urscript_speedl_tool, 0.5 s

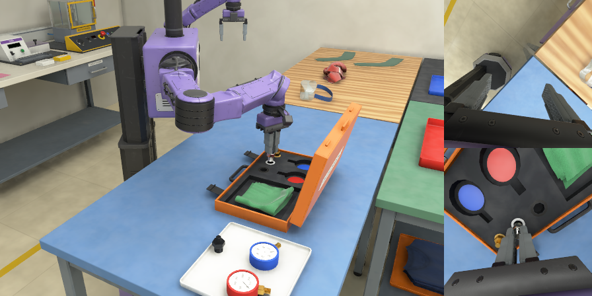R 158 566 1131, 0 100 0, -85 0 -52, 11. L 50 351 1835, 0 100 0, 100 0 3, 94. Base. Camera 643, 0 45 90, 100 0 0

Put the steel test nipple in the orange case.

speedl(in_tool([0.001, 0.000, 0.026, 0.00, 0.00, 0.00]), a=5) # right
rq_move(255) # right
speedl(in_tool([0.000, 0.000, 0.000, 0.00, 0.00, 0.00]), a=5) # left
rq_move(0) # left
set_base([0.000, 0.000, 0.000])
